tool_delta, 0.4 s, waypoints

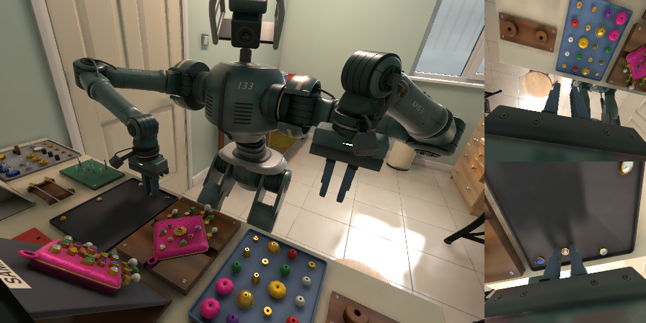R -246 432 593, 0 100 1, -88 0 47, 17. L 187 240 362, -1 100 1, -89 -1 46, 20. Base. Camera 451, 3 46 89, 100 -7 0

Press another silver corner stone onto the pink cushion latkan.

R500500497500500500483 B500500500
